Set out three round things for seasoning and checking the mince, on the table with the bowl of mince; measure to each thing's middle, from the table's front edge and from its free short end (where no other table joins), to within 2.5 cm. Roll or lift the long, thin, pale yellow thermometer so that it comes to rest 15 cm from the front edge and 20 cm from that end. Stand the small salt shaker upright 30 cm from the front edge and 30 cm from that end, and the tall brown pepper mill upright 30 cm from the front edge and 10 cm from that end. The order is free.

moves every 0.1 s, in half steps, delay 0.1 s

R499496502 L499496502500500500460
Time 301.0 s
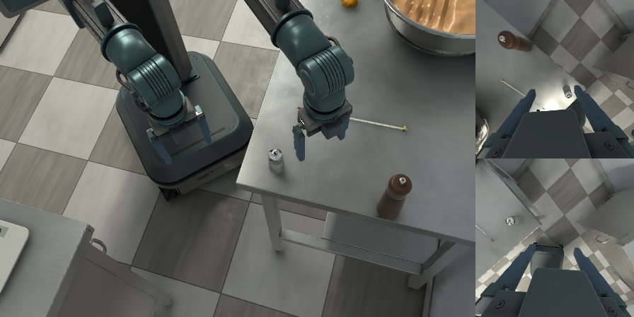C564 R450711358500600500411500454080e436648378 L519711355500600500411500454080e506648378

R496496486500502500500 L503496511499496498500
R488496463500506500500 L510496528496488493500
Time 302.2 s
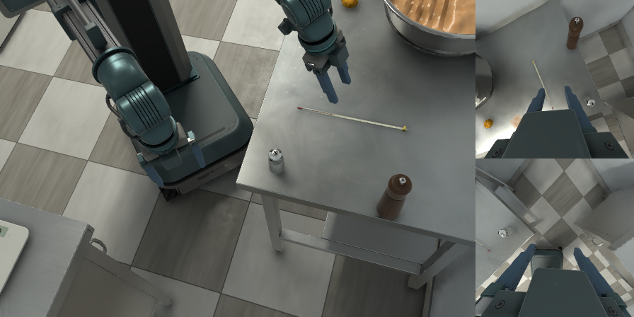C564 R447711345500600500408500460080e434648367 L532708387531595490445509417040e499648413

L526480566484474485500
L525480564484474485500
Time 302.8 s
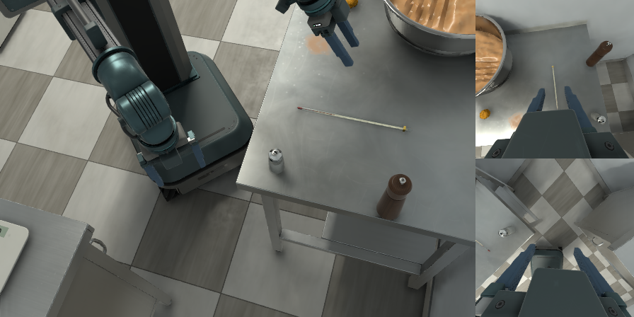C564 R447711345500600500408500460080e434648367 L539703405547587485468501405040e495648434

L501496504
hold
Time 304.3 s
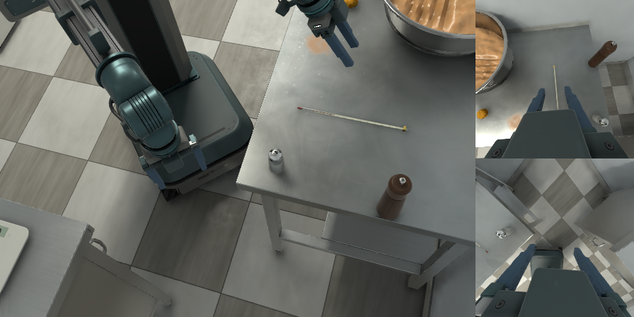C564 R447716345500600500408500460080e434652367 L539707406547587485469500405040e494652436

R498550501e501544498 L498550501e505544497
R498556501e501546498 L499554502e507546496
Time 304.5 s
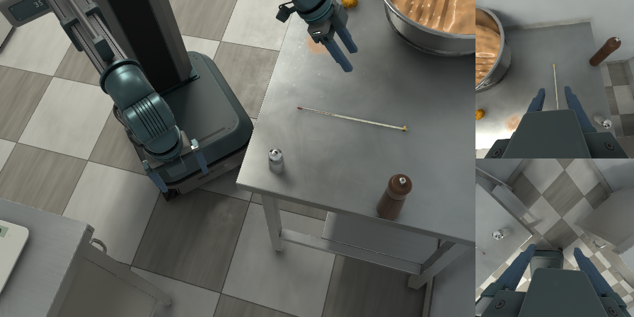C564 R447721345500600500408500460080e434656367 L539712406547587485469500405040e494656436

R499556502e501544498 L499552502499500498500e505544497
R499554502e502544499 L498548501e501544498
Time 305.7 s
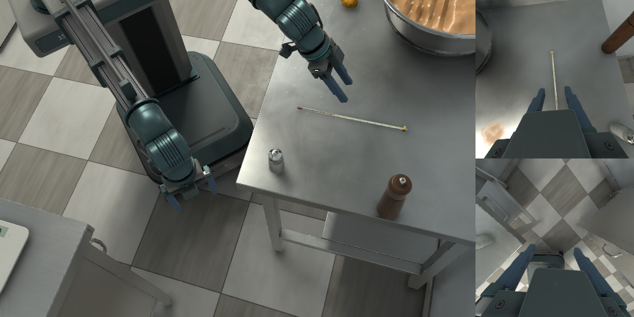C564 R447751345500600500408500460080e434686367 L539743406546587485469500405040e495686436

R498554501e501544498 L499550502e502544499
R498554501e501544498 L499550502e501544498
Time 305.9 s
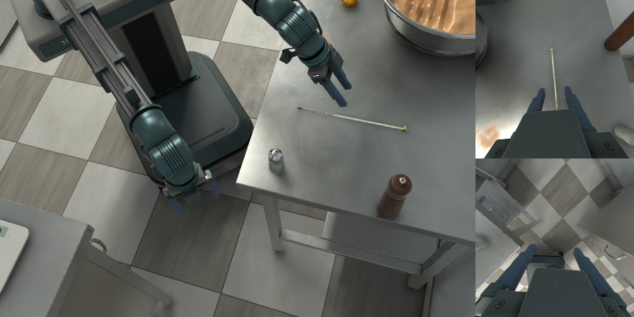C564 R447756345500600500408500460080e434691367 L539748406546587485469500405040e495691436

R499554502e501544498 L498550501e501544498
R499554502e502544499 L498550499e501544498
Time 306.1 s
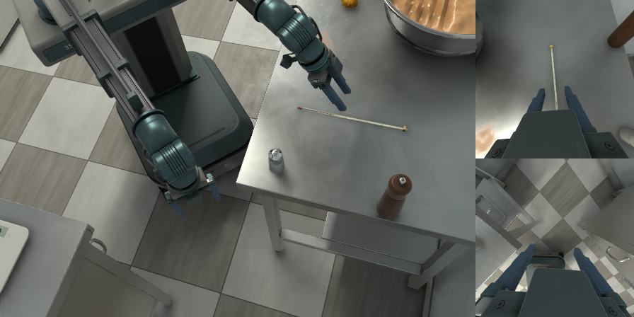C564 R447761345500600500408500460080e434696367 L539753406546587485469500405040e495696436

R499554502e501544498 L500550500e501544498
R498550501e501544498 L499544502e498544499
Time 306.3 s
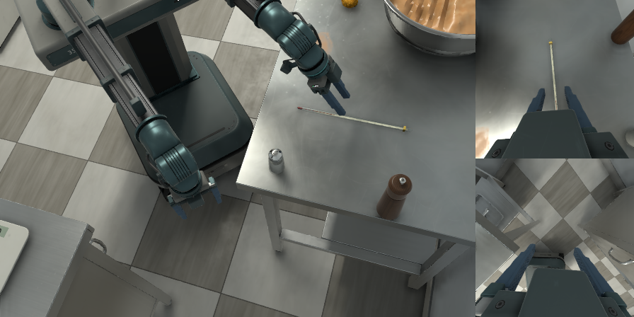C564 R447766345500600500408500460080e434702367 L539758406546587485469500405040e495702436

R499542502e501544498 L499538502e493544502
R499530502e501532498 L498526501e494532500
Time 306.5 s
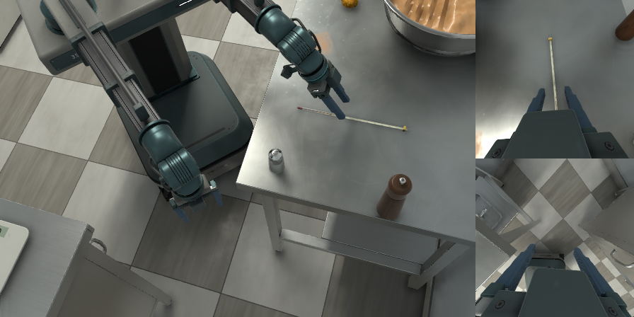C564 R447771345500600500408500460080e434706367 L539762406547587485469500405040e495706436

R500514500e501516498 L499512502e498516499
hold
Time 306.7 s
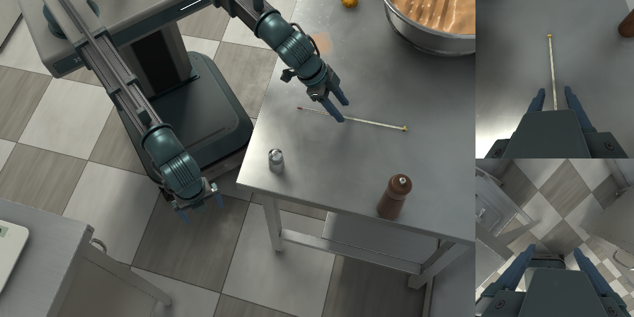C564 R447774345500600500408500460080e434710367 L539765406548587484469500405040e494710436

L499496502
hold
hold
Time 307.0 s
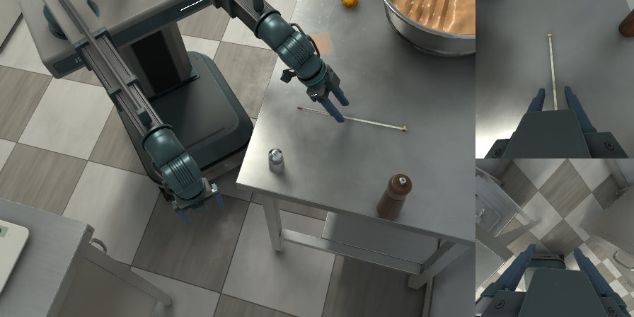C564 R447774345500600500408500460080e434711367 L539765406548587484469500405040e494711437

L509508498503500509500
L520518498506500521500
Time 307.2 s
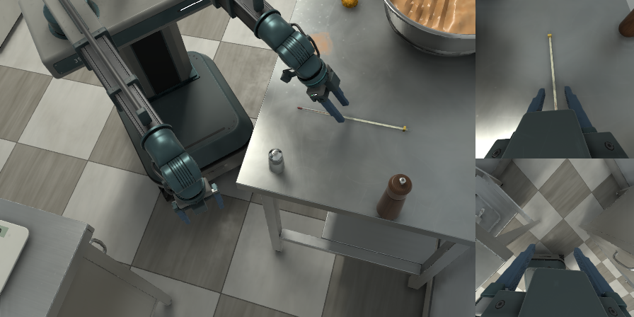C564 R447774345500600500408500460080e434711367 L539766406547587485469500405040e494711437

L523522494507500525500
L518520495509500526500
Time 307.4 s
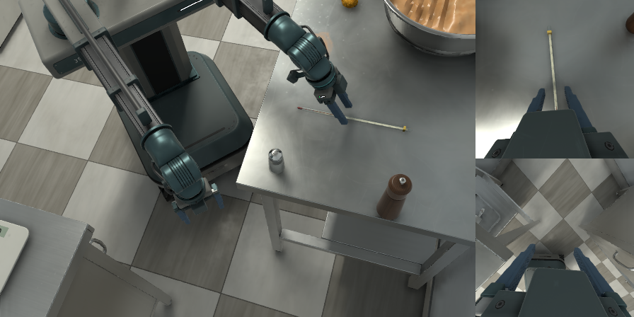C564 R447774345500600500408500460080e434711367 L542768406539591487469500405040e500711434

L513514498508500523500
L509508498506500516500
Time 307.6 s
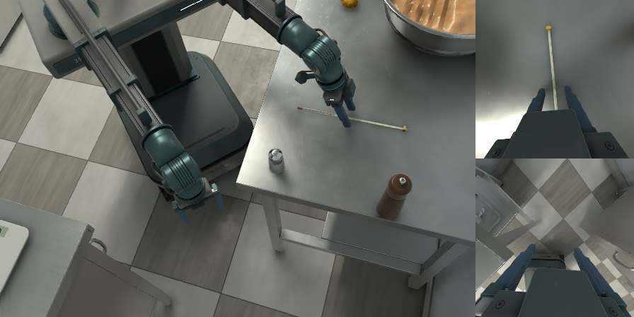C564 R447774345500600500408500460080e434711367 L544771405530595490469500405040e507711431

L502502501
hold
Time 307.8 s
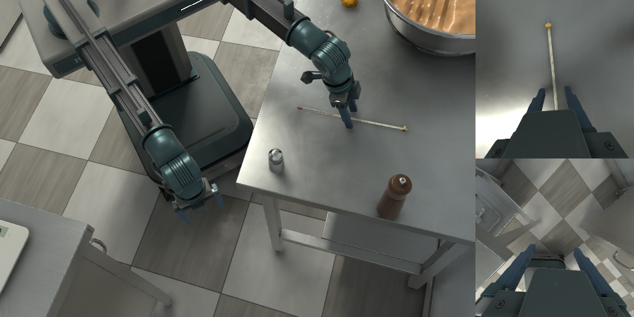C564 R447774345500600500408500460080e434711367 L545772405526596492469500405040e511711430

hold
L499498502500498500497
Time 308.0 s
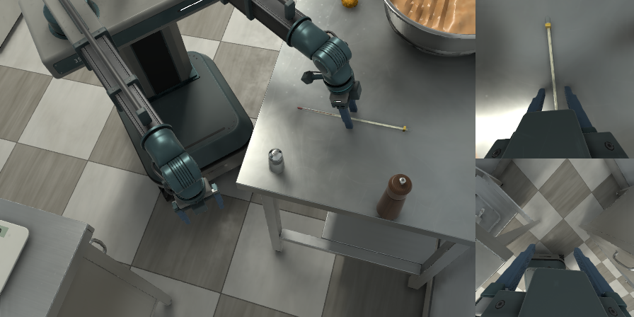C564 R447774345500600500408500460080e434711367 L545772405525596492469500405040e512711429

hold
L500496500500500500500
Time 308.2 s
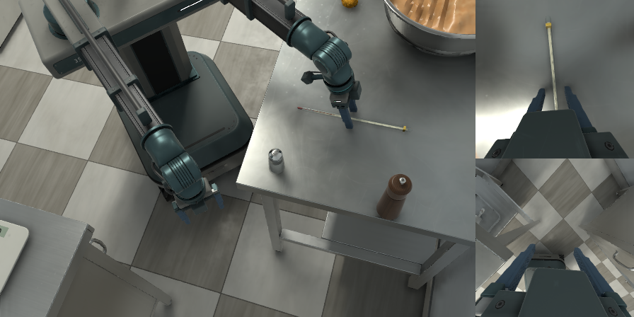C564 R447774345500600500408500460080e434711367 L545772405525596492470500405040e512711429

hold
L498496501500500500497
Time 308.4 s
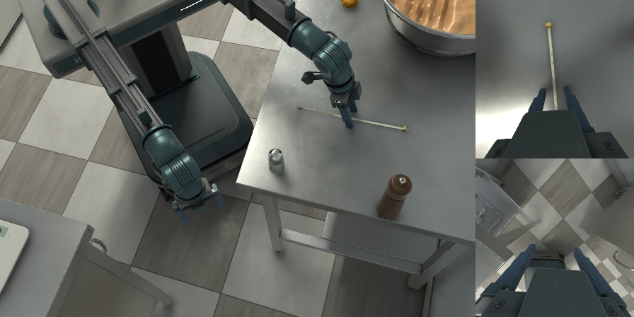C564 R447774345500600500408500460080e434711367 L545772405525596492470500405037e512711429

hold
L498496501500500500497
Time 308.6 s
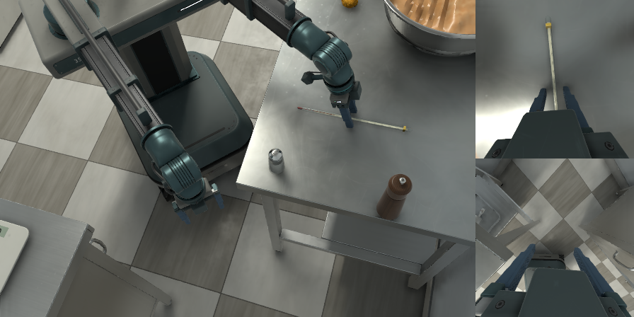C564 R447774345500600500408500460080e434711367 L545772405525596492470500405034e512711429

hold
L500496500500500500497
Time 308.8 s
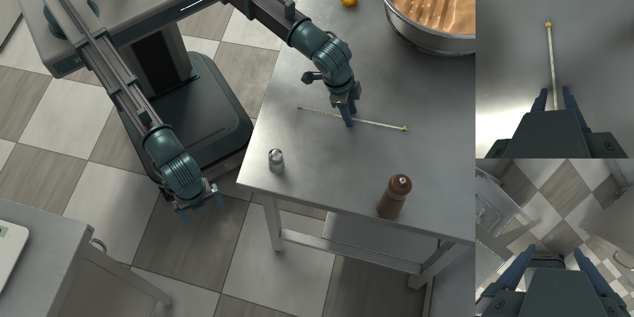C564 R447774345500600500408500460080e434711367 L545772405525596492470500405031e512711429

hold
L499496502500500500497
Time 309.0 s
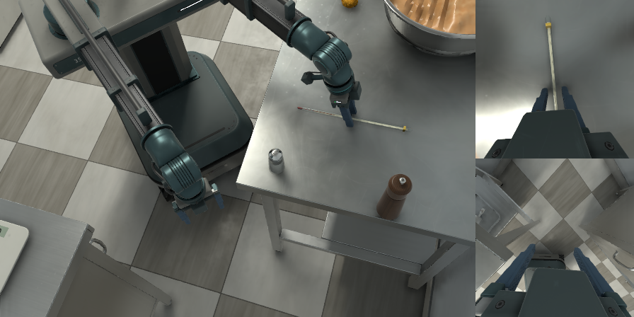C564 R447774345500600500408500460080e434711367 L545772405525596492470500405028e512711429

hold
L499496502500500500497
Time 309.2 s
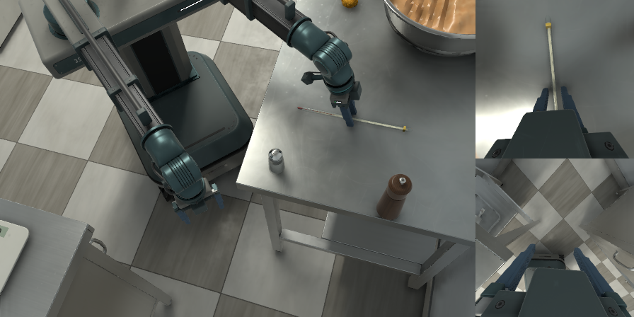C564 R447774345500600500408500460080e434711367 L545772405525596492470500405025e512711429

hold
L498496501500500500497
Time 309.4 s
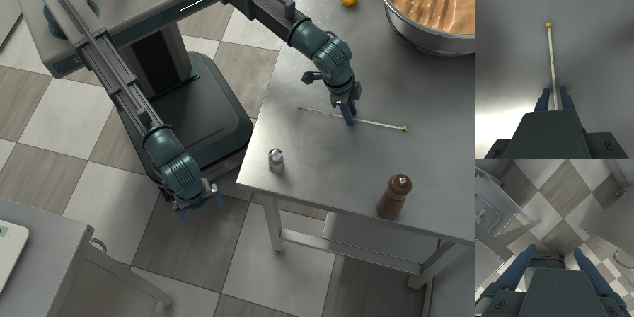C564 R447774345500600500408500460080e434711367 L545772405525596492470500405022e512711429

L498496501
L499496502500500500497
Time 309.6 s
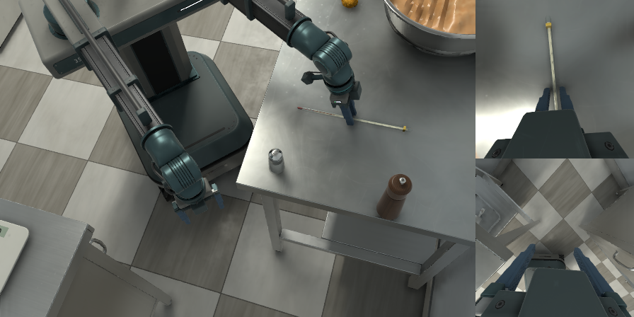C564 R447774345500600500408500460080e434711367 L545772405525596492470500405019e512711429

L500496500
L500496500500500500497
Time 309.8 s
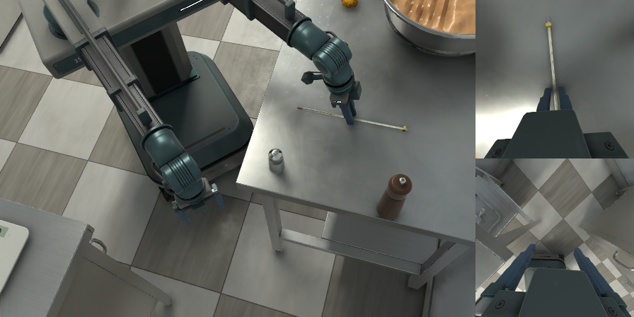C564 R447774345500600500408500460080e434711367 L545772405525596492470500405016e512711429

L498496501
L498496501498500499497
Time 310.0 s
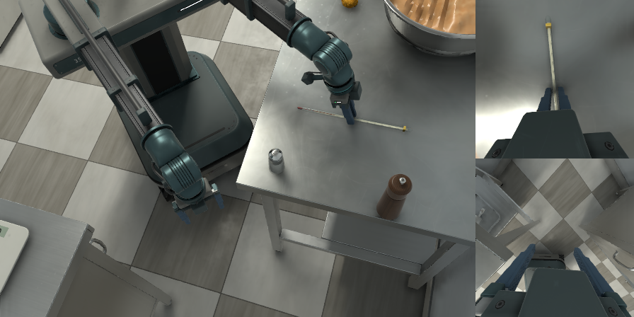C564 R447774345500600500408500460080e434711367 L545772405525596492470500405013e512711429

hold
L499496502500500500497
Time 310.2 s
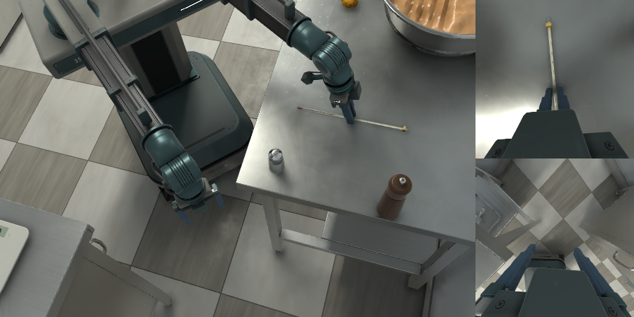C564 R447774345500600500408500460080e434711367 L545772405525596492470500405011e512711429

hold
hold
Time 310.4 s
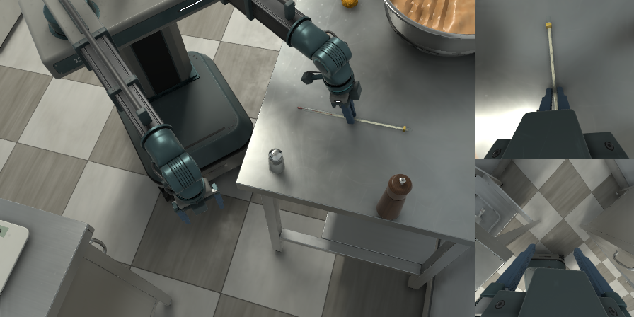C564 R447774345500600500408500460080e434711367 L545772405525596492470500405010e512711429

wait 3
L500496500
hold
hold
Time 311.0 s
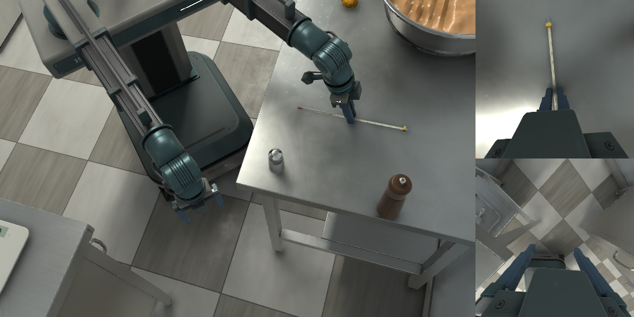C564 R447774345500600500408500460080e434711367 L545772405525596492470500405010e512711429

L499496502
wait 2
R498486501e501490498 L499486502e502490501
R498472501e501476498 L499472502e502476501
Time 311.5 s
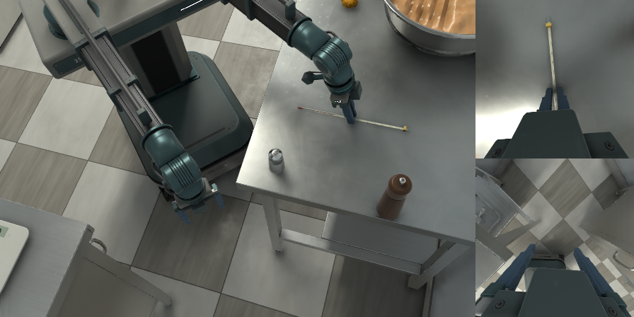C564 R447774345500600500408500460080e434711367 L545772405525596492470500405010e512711429

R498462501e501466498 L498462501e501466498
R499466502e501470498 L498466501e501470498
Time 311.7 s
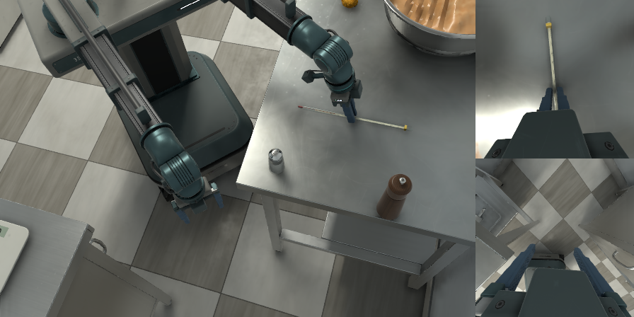C564 R447772345500600500408500460080e434709367 L545769405525596492470500405010e512709429

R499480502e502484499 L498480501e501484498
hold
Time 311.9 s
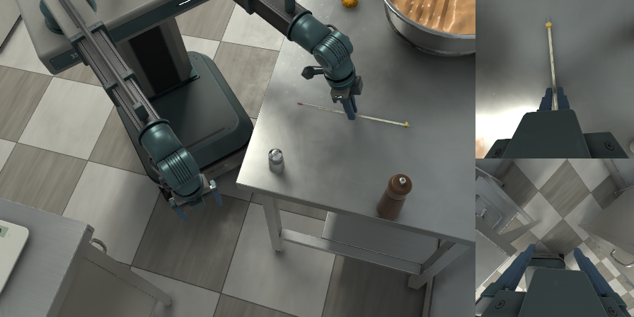C564 R447768345500600500408500460080e434705367 L545766405525596492470500405010e512705429

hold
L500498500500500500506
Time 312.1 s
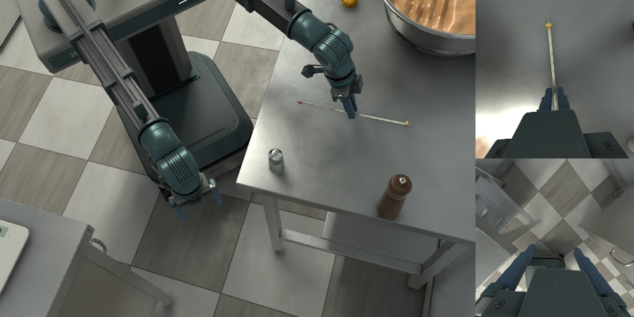C564 R447767345500600500408500460080e434705367 L545765405525596492470500405011e512705429

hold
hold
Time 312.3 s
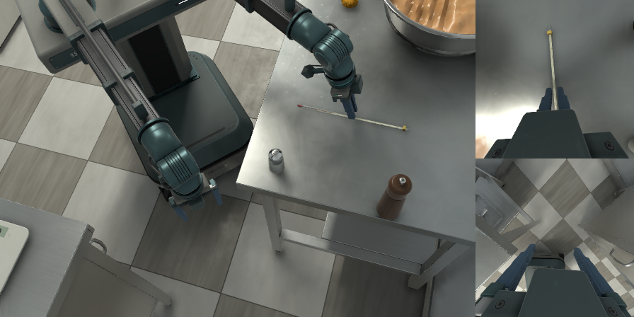C564 R447768345500600500408500460080e434705367 L545765405525596492470500405011e512705429

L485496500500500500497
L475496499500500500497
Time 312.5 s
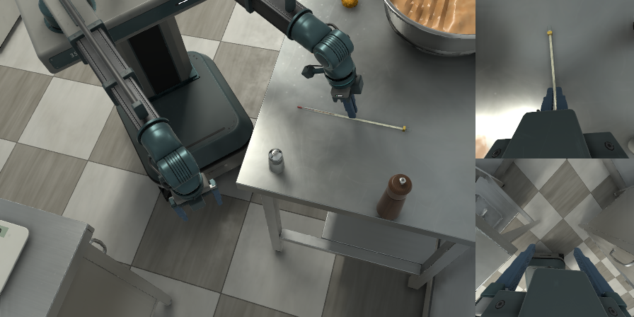C564 R447768345500600500408500460080e434705367 L545765405525596492470500405007e512705429

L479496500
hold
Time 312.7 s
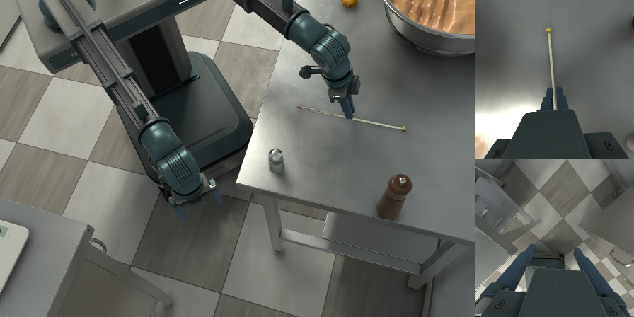C564 R447768345500600500408500460080e434705367 L543765404525596492470500405007e510705429

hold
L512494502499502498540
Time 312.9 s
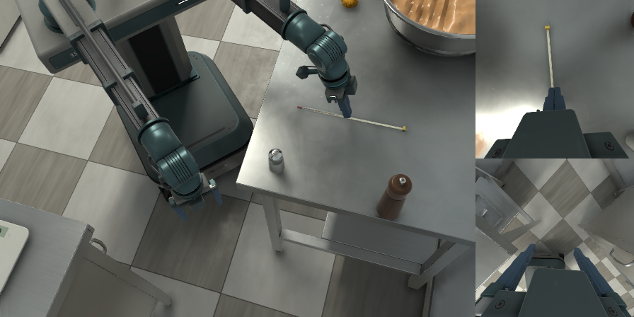C564 R447768345500600500408500460080e434705367 L542765404525596492470500405000e509705429

L522492502498502493500
L518494503
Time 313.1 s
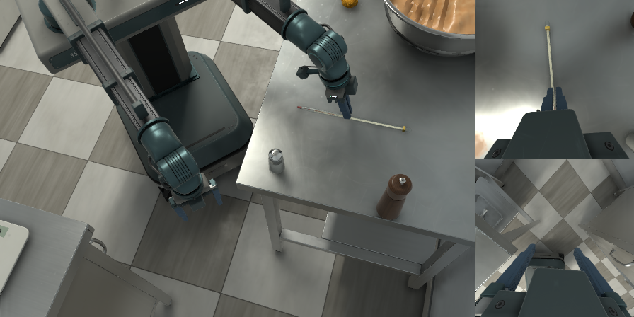C564 R447768345500600500408500460080e434705367 L543765404526596492469500405012e510705429

hold
hold
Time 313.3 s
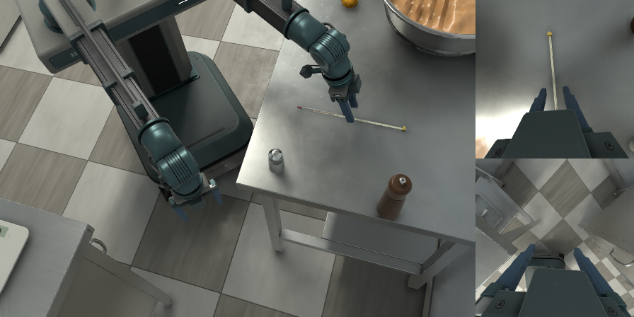C564 R447768345500600500408500460080e434705367 L545765405528596491469500405040e511705430

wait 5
R499502502 L498502501
R499514502e500518500 L498514501e500518500
